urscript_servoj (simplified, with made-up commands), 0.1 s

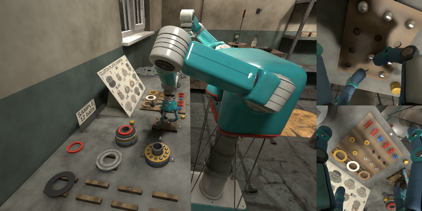R joints 91 87 -45 130 128 -106 -18, 280 -292 1152, 0 0 -100, 0 100 0, 126, tips 0 -72 123, 71 0 123, 0 71 123, -71 0 123. L joints 113 31 -112 115 -78 50 66, 341 60 891, -1 0 -100, 87 -49 -1, 20, tips 0 17 111, 94 0 110, 0 -16 111, -91 0 113. Torso joints 429. Camera 318 713 1366, 11 -85 -51, -99 -13 1
right: servoj([1.5891, 1.5245, -0.7870, 2.2720, 2.2311, -1.8548, -0.3072])
right: rq_move(0)
right: set_thumb([0.000, -0.072, 0.123])
right: set_index([0.071, 0.000, 0.123])
right: set_middle([0.000, 0.071, 0.123])
right: set_ring([-0.071, 0.000, 0.123])
left: servoj([1.9778, 0.5354, -1.9514, 2.0049, -1.3560, 0.8688, 1.1513])
left: rq_move(216)
left: set_thumb([0.000, 0.017, 0.111])
left: set_index([0.094, 0.000, 0.110])
left: set_middle([0.000, -0.016, 0.111])
left: set_ring([-0.091, 0.000, 0.113])
set_torso([0.429])

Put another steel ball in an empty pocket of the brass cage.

left: servoj([1.9723, 0.5235, -1.9510, 1.9957, -1.3604, 0.8672, 1.1521])
left: rq_move(215)
left: set_index([0.097, 0.000, 0.108])
left: set_ring([-0.093, 0.000, 0.111])
